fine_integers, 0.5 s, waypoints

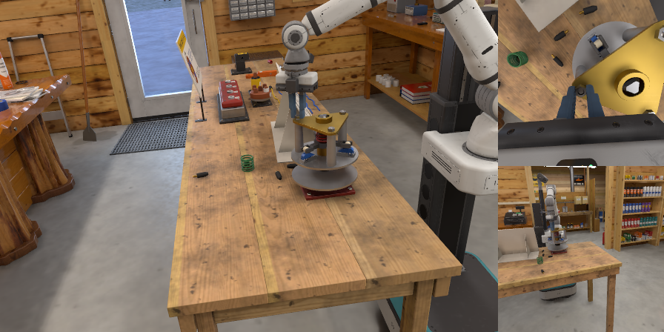R -10 -569 235, 0 0 -100, 50 87 0, 16. Base. Camera 1104 -730 638, -89 0 -45, 5 99 -9
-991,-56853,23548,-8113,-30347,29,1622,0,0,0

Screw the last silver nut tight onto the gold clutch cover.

-912,-56798,23531,-21185,-23184,51,29,-16,0,0
